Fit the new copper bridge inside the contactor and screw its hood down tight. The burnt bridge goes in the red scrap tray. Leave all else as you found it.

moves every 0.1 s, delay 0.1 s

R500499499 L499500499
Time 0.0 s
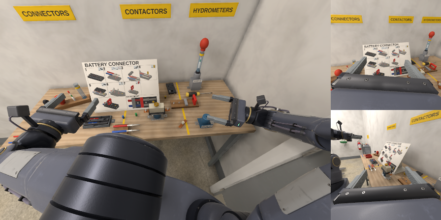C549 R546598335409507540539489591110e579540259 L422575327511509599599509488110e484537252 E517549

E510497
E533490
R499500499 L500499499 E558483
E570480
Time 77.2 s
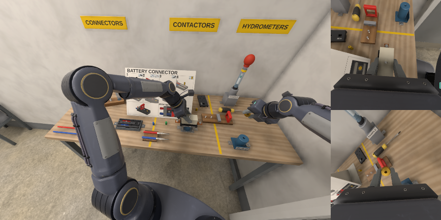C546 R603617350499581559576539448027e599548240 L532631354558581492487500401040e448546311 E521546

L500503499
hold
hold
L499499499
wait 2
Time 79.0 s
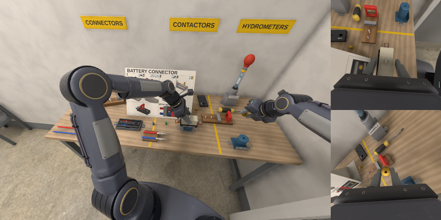C546 R598617350496583555578537450027e599548242 L531629354558581492487500401054e447545309 E521546

R443496502486484498500 L474481503500498499500
R439495502485482496500 L464485505500496499500
R436495501485481495500 L456489505500495499500
R437495501486481494500 L453491506500495499500
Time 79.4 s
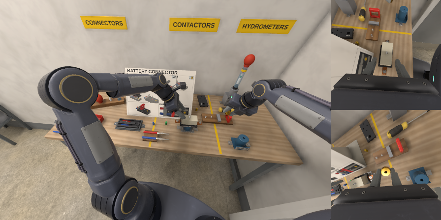C546 R574615351488593536589526463027e596551254 L521621356559580494491500400054e441542302 E521546

R439496501487481493500 L456493505500495499500
R443498501488481492500 L462495504500495499500
R448501501489482492500 L469496503500496499500
R457505501491485493500 L477497502
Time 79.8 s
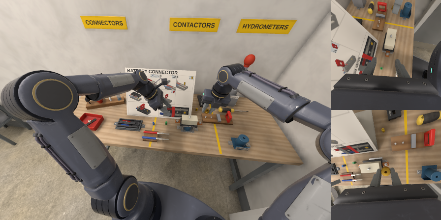C546 R548614353491599512599510488027e585555274 L502618358561579499499500400054e435540294 E521546

R467510501494488494500 L484498502500498500500
R478513501496492496500 L490498501
R490513500498496498500
R496510499
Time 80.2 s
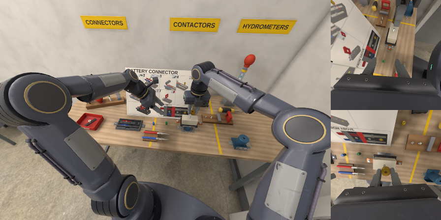C546 R533617354499600501600501504027e574560286 L495617360562579501502500400054e434540291 E521546

R500504498
R501501498
hold
hold
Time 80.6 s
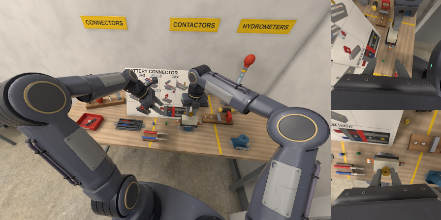C546 R532621354500600500600500507027e573561287 L494617360562579501502500400054e433540291 E521546

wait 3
R501498499 L501499498
hold
hold
L501499499
hold
hold
R500501498
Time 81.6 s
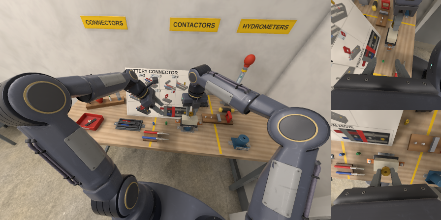C546 R532621354500600500600500506027e573561287 L494617360561579501502500400054e433540291 E521546

R501503498
R501504499
R501504499
R500504499
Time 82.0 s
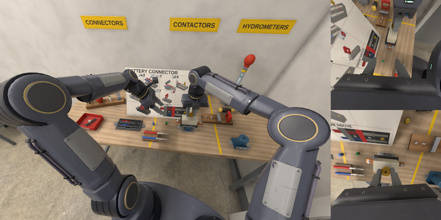C546 R532623354500600500600500506027e574561287 L494617360561579501502500400054e433540291 E521546

R500504499
R501505498
R501505498
R501505498
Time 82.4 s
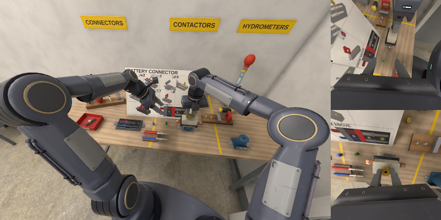C546 R532625354500600500600500507026e574561288 L494617360562579501502500400054e433540291 E521546

R501505498
R501499499500500500500
R501499498
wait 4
R501499498500506499500
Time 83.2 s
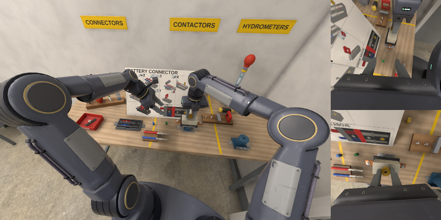C546 R532625354500600500600500506026e574561288 L494617359562579501502500400054e433540291 E521546

R501499498500516499500
R501499498500534500500
R501499498500551500500
R501499498500559499500
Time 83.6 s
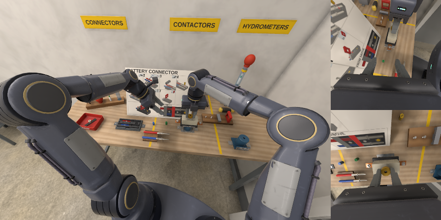C546 R532625354500600501598500481026e573560287 L494617359562579501502500400054e433540291 E521546

R502499498500560499500
R502499498500561499500
R502499497499561499500
R503499497500560499500
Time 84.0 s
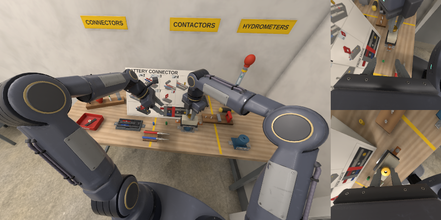C546 R531625354500600501548500412026e568557285 L494617359562579501502500400054e434540291 E521546

R503499497500560499500
R503499496499561499500
R503499496499561499500
R503499495499561499500
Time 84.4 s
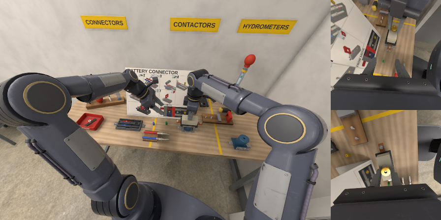C546 R532625354501600501463501407026e563554283 L494617359562579501502500400054e434540290 E521546

R503499495499560499500
R502500495499561499500
R502500495499560499500
R502500495499560499500
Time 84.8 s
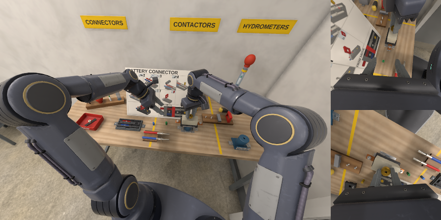C546 R532625354501600500404501472026e557552281 L494617359562579501502500400054e434540290 E521546

R501500495499560499500
R501500495499560500500
R501500495499559500500
R501500495499559499500
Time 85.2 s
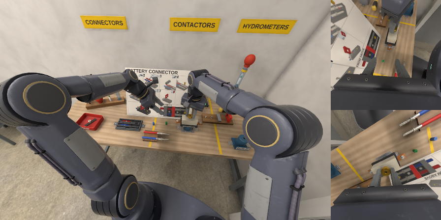C546 R532625354500600500418500558026e552550280 L494617359561579501502500400054e433540290 E521546

R500500495499561499500
R500500495499561500500
R500500496499560500500
R500500496499560500500
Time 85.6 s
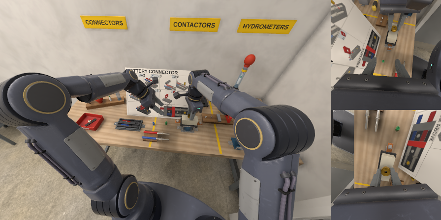C546 R532626354500600500493500600026e545549278 L494617359561579501502500400054e433540290 E521546

R500500496500559500500
R500500496500560499500
R500500497499556499500
R500500497499535500500
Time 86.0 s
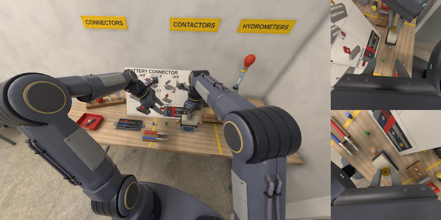C546 R532626354500600500573500568026e538549277 L494617359561579501502500400054e433540291 E521546

R501500497500514500500
hold
hold
R501499499500500500500
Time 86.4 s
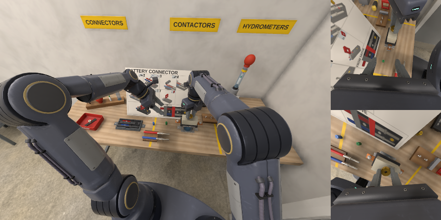C546 R532626354500600500591500542026e536550277 L494617360562579501502500400054e434540291 E521546

hold
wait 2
R501499498500493500511
R501500497499484500500
R501500497499466500500
